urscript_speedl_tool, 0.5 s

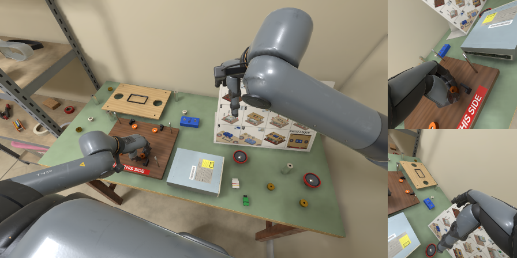R 93 324 355, 1 100 0, -19 1 98, 96, tips 17 -13 122, 29 106 123, 6 107 125, -18 107 121. L -208 626 335, -1 100 1, -65 0 -76, 15, tips 17 -30 123, 25 -61 124, 6 -61 124, -13 -42 57. Base. Camera 1492, 0 80 60, 100 0 0

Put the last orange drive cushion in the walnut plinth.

speedl(in_tool([0.000, 0.000, 0.000, 0.00, 0.00, 0.00]), a=5) # right
rq_move(0) # right
set_thumb([0.000, 0.000, 0.000]) # right
set_index([0.000, 0.000, 0.000]) # right
set_middle([0.000, 0.000, 0.000]) # right
set_ring([0.000, 0.000, 0.000]) # right
speedl(in_tool([-0.001, -0.002, 0.006, 0.00, 0.00, 0.00]), a=5) # left
rq_move(254) # left
set_thumb([0.000, 0.000, 0.000]) # left
set_index([0.000, 0.000, 0.000]) # left
set_middle([0.000, 0.000, 0.000]) # left
set_ring([0.000, 0.000, 0.000]) # left
set_base([0.000, 0.000, 0.000])
